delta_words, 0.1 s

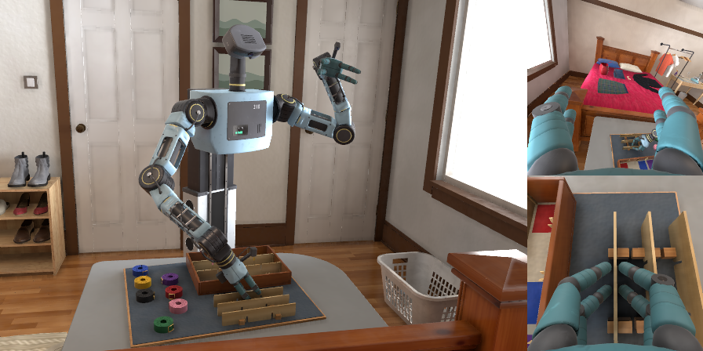R -12 697 1299, 54 82 18, 32 0 -95, 9, tips 19 -12 131, 19 13 131, -19 13 131, -19 -12 131. L 261 29 1647, 12 13 -98, -97 -21 -15, 112, tips 19 66 131, 19 -66 131, -19 -66 131, -19 66 131. Base. Camera 739, 1 24 97, 100 -4 0

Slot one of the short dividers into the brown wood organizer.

R left 1 down 5 near 1 tipaway 0t500500500i500500500m500500500r500500500 L right 0 tipaway 0 B500500500
